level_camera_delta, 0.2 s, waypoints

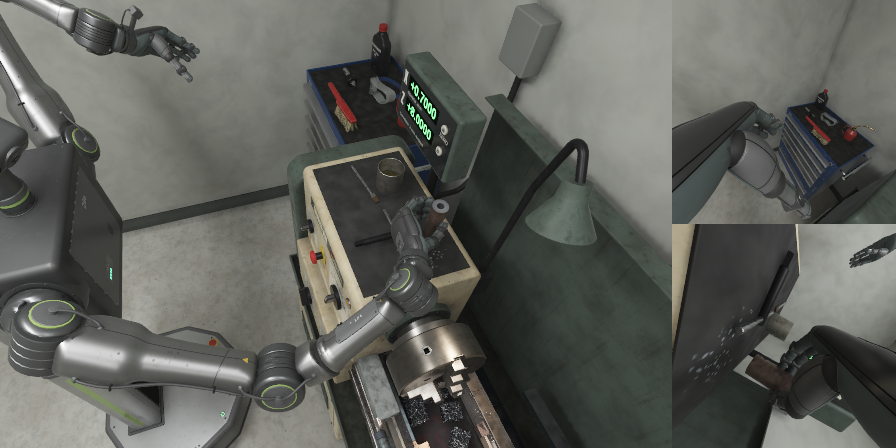R 232 733 588, 75 18 64, -66 5 75, 31, tips 21 30 148, 26 80 150, 5 78 149, -15 75 144, -32 75 130. L -397 605 1033, 67 74 6, 11 -2 -99, 114, tips 18 13 147, 25 -124 148, 5 -124 149, -15 -125 145, -33 -123 122. Camera 2075, 0 79 62, 100 -1 0

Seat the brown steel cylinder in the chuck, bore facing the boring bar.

R503479456512505510485t499537487i498478493m500491497r500496499l500500500 L499500500500500500500
